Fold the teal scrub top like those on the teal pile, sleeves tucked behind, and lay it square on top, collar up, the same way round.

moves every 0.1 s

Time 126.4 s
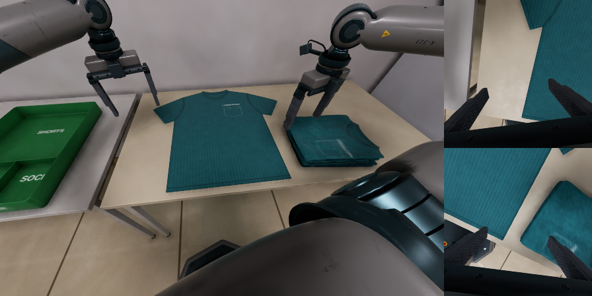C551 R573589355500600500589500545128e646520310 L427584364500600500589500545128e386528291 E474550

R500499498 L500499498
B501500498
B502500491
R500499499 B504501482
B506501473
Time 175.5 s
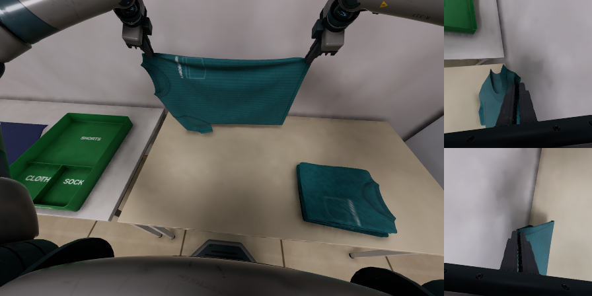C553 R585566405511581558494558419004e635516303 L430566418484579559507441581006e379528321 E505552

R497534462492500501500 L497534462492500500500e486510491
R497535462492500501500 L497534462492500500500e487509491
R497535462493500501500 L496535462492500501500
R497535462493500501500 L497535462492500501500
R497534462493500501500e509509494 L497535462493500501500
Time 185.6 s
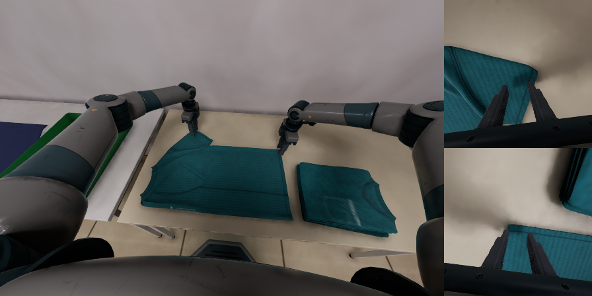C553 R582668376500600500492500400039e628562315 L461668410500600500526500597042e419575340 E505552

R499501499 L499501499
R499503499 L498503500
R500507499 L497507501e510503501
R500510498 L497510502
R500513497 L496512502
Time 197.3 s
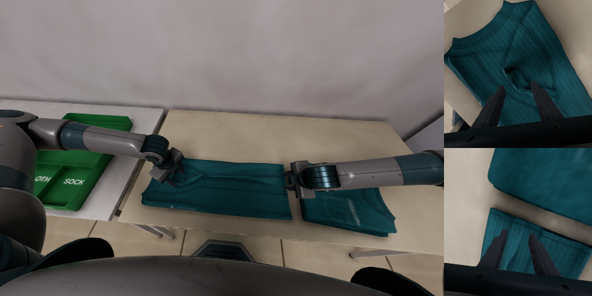C553 R575660327500592539508539408046e652566289 L453660330502599510554490583055e371569315 E505552

R493499492498490498500 L505501514498521502500
R493499492497490498500 L505502515497522502500
R493499491497489498500 L505504515497522501500
R492499490497489498500 L505505515497522501500
R492499489497488498500 L504506515497521502500e512494512
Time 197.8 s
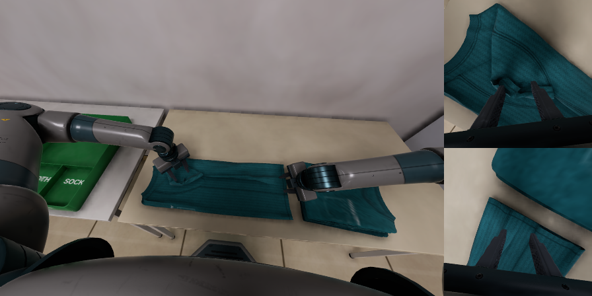C553 R572660324497594535523535409049e652564290 L455662336502600505578495562055e375567319 E505552

R491499489497488498500e498503502 L505507515498521502500e515494513
R492499490497487497500e498503502 L505509514498520502500
R492500489497487497500e497502504 L504511512498519501500
R491499489497487497500 L504512511498516501500
R491499488497487497500 L502513509498513501500
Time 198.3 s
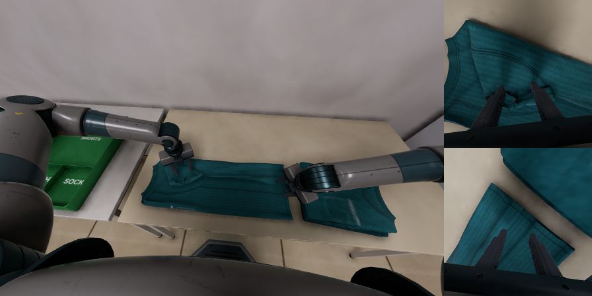C553 R569660320495595530541530414049e650564292 L457666342501600501592499539055e380565324 E505552

R491499488497486497500 L502514507499510501500
R491499488497486498503 L501513504499507501500
R491499488496486498500 L501511502500505500500
R491499487496486497500e494499508 L500509501
R491499488496485497500e494503506 L500507500
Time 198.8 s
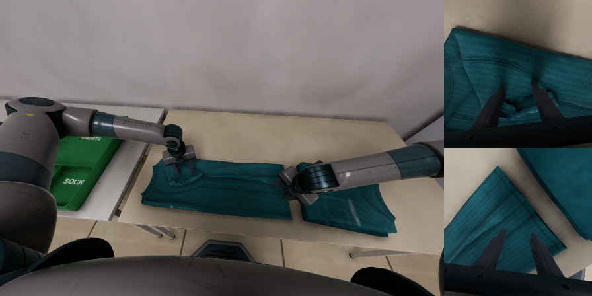C553 R565660315493597524559524423052e648563295 L458672344500600500595500530055e383568325 E505552

R490500488496485497500 L500505499
R491500488497486497500 L501502497
R491499488497486497500 L502500494
R491499488497486497500 L503499490
R491499487496486497500 L504499485
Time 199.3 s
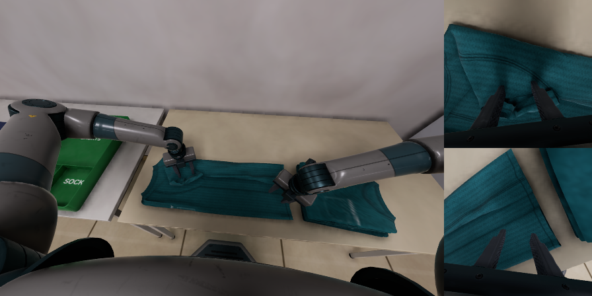C553 R562660311493598519574518435052e645563299 L458673342500600500595500530055e383569325 E505552

R491499487496486497500 L505499482
R492499488496486497500 L505499480
R492499489497486497500 L506499479
R492499489497486498503 L506499479e504502502
R492499488497487498500 L506499479
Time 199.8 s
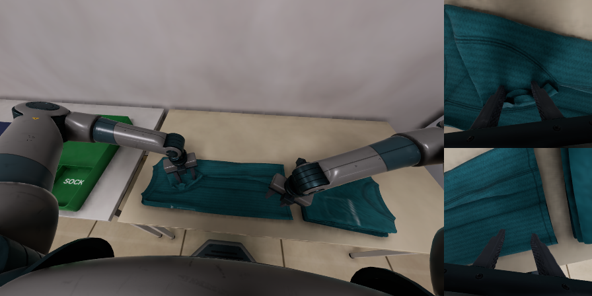C553 R558660306494599512587511453055e640561304 L461673334500600500595500530055e383571325 E505552

R492499489497487498500 L506499480
R493499489497488497500e488502511 L506499479
R493499490497488497500e491506508 L506499479
R493499490497489497500e492506508 L505499480
R494499490497489498500 L505499479
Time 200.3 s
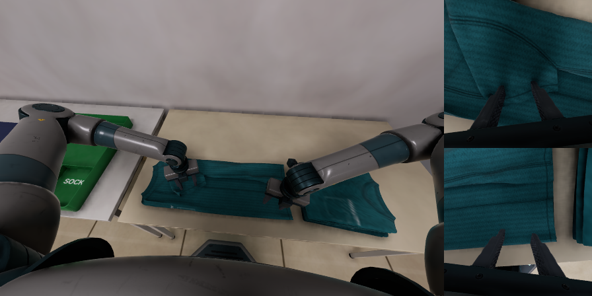C553 R555660301496600506595506468055e636562309 L463672326500600500595500530055e385573325 E505552

R494499491498490498500 L506499480
R495499492498491498500 L506499479
R495500492498491498500 L506499480
R495500493498491498500 L505499481
R496499493498492498500 L504499485
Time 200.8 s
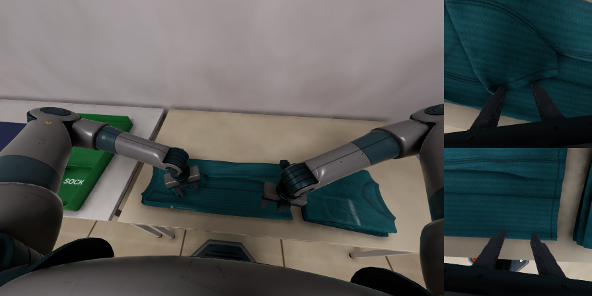C553 R553660299498600503598503481055e631562313 L466672318500600500595500530055e386576326 E505552

R496499493498493499500 L503499488
R497499494498494499500 L503496490
R497499495499495499500 L504491491500501500500
R497499496499496499500 L505484492500502500500e507491506
R498499496499497499500 L506479494500504501500
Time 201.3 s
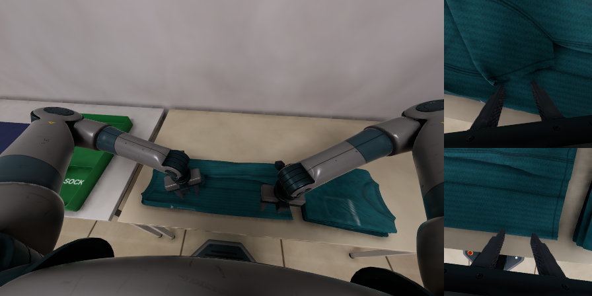C553 R551660296500600501599500490055e628562315 L467669314500600500596500529055e388576326 E505552

L507474497500505501500
R499500498500498500500 L508473499500506500500
L506480500
R499499498500499500500
R500499499
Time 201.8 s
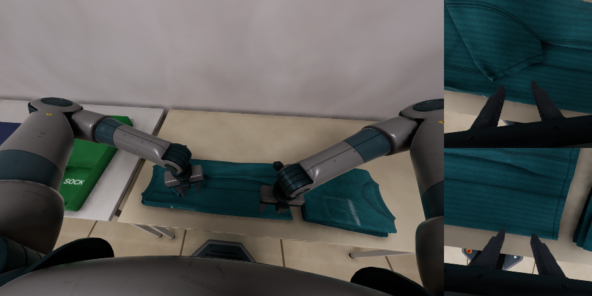C553 R551660296500600500600500492055e627562316 L470661314500600500597500523055e390571329 E505552

R500499499 L500499499
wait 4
R501500499
hold
hold
hold
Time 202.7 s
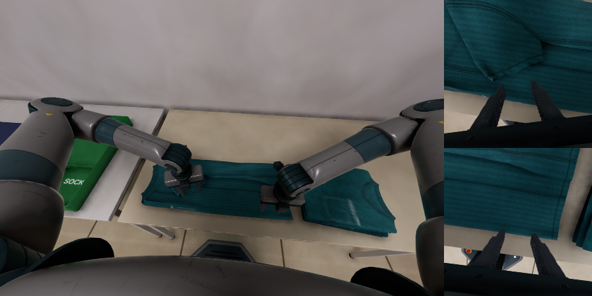C553 R551660296500600500600500492055e627562316 L470661314500600500597500523055e390571329 E505552

B499499501
B496492501
B489480500
B481466500
B474456500
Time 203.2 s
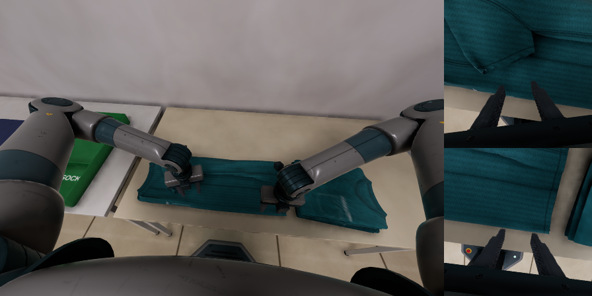C553 R553660295500600500600499492055e627561316 L471662313501600500597500523055e390571330 E505552

B471451499
B472451499
B476457500
B482468500
B490483500
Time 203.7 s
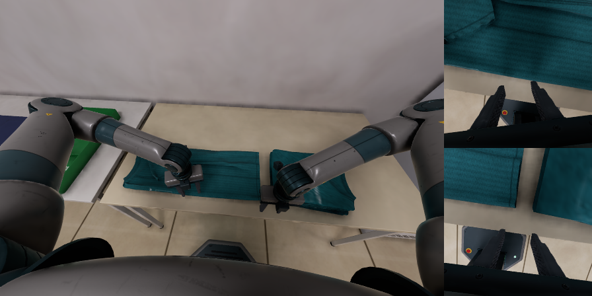C552 R551660297499600500600501492055e625562318 L469661314500600500597500523055e387571331 E505552

hold
R496499500
hold
hold
hold
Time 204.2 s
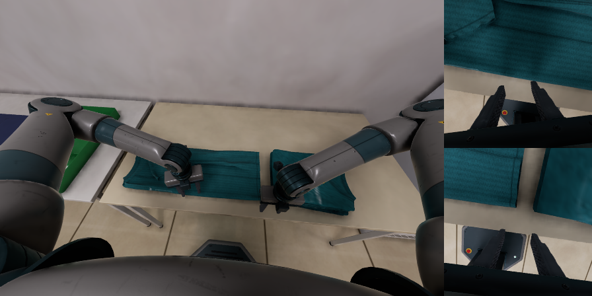C553 R552660296500600500600500492055e628562316 L470661314500600500597500523055e390571329 E505552

hold
hold
hold
hold
L500499499
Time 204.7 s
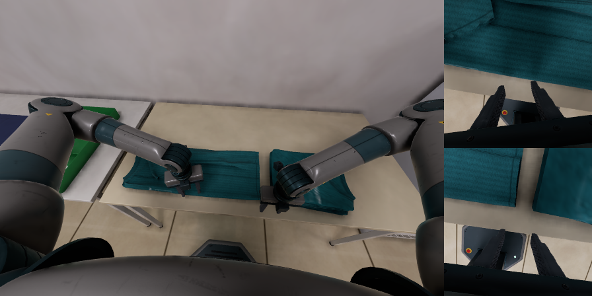C553 R551660296500600500600500492055e627562316 L470661314500600500597500523055e390571329 E505552

hold
L501498499
R500499499 L501498500
L503497501
R499498500 L505497503
R499498501 L508497505500501500500
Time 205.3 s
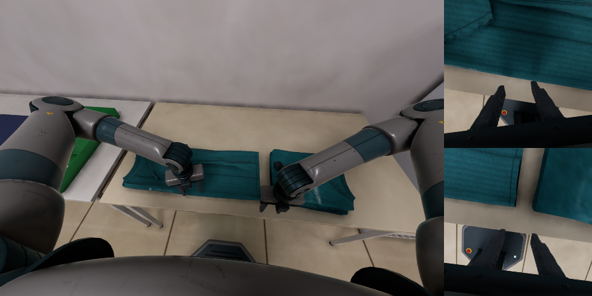C553 R551660296500600500600500492055e627562316 L471661314500600500597500523055e391570330 E505552

R499498502 L512497509500502500500
R498499504500500501500 L518496513500503501500
R497499505 L524496517500503501500
R497499507 L530496522500503501500
R496499507500500501500 L535497525500504501500
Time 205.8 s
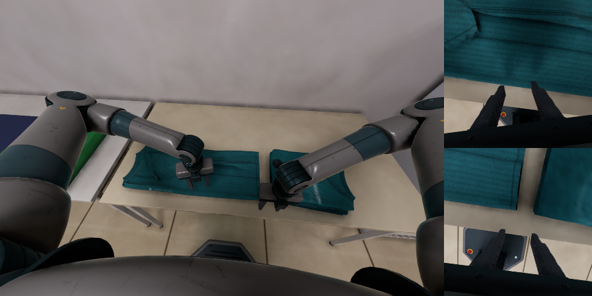C553 R550660298499600500600501492055e627561316 L478660320499600500598501520055e399569335 E505552

R496499508 L539497529500504501500e540493518
R495499509500500502500 L542498531500505501500
R495499510 L545498533501505501500
R495500510501500502500 L547498535501506501500
R494500511 L548499536501506501500
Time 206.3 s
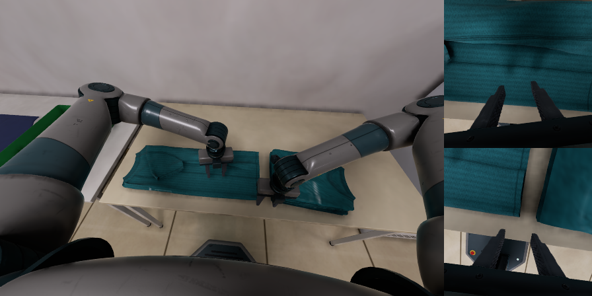C553 R548660302497600500600503492055e627559316 L496659334497600500599503513055e417567342 E505552

R494501511501500502500 L549500537500506501500
R494501511 L550500537500505501500
R494502511500500502500 L551501538500505501500e556499506
R494502511 L550502537501506501500
R494503511500500502500 L549502537501506501500
